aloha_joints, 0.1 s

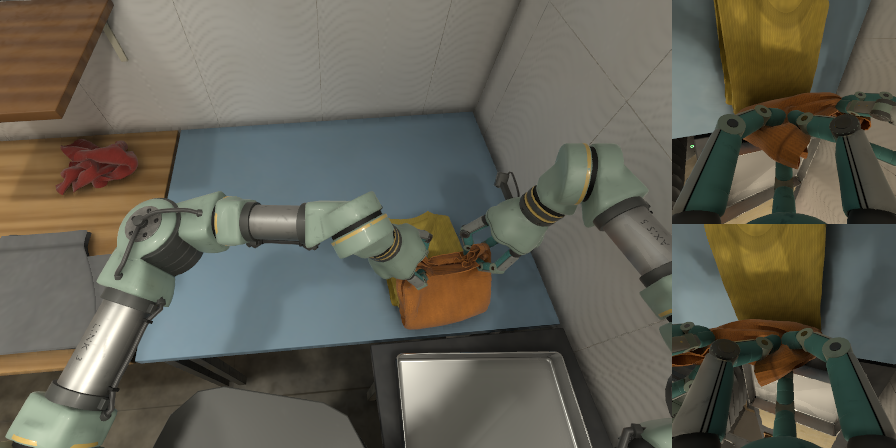R joints 122 49 -121 79 -85 103 -81, 519 -322 141, -8 29 -95, -32 -91 -25, 5, tips 0 -11 143, 11 0 142, -7 6 143. L joints 96 -2 -79 87 -122 84 33, 485 -216 141, 22 -49 -85, 77 -45 46, 5, tips 0 12 143, 10 -1 142, -8 -5 143. Torso joints 198. Base. Camera 199 -110 729, 51 8 -86, 14 -99 0
[1.681, -0.036, -1.385, 1.524, -2.134, 1.472, 0.567, 0.03, 0.000, 0.012, 0.143, 0.010, -0.001, 0.142, -0.008, -0.005, 0.143, 2.125, 0.860, -2.104, 1.385, -1.477, 1.806, -1.412, 0.03, 0.000, -0.011, 0.143, 0.011, 0.000, 0.142, -0.007, 0.006, 0.143, 0.198, 0.000, 0.000, 0.000]

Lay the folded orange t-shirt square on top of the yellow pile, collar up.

[1.659, -0.037, -1.390, 1.471, -2.129, 1.475, 0.588, 0.14, 0.000, -0.010, 0.129, -0.018, 0.011, 0.120, 0.019, 0.011, 0.119, 2.080, 0.824, -2.098, 1.323, -1.467, 1.781, -1.350, 0.14, 0.000, 0.011, 0.129, -0.018, -0.010, 0.120, 0.019, -0.011, 0.119, 0.198, 0.000, 0.000, 0.000]
